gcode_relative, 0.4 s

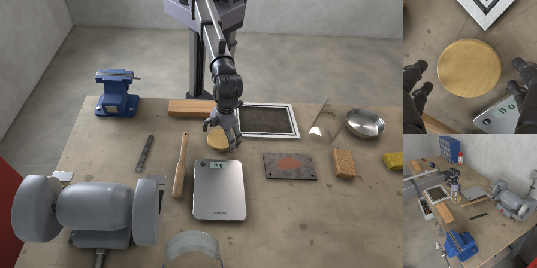R 530 673 37, 0 0 -100, 0 100 0, 117, tips 18 -67 147, 18 66 147, -18 66 147, -18 -66 147. Camera 1013 1024 796, -45 -42 -78, -72 70 4

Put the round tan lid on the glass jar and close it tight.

G91 G1 X0.1 Y0.3 Z-5.9 A0.0 B0.0 C0.0 S117.1
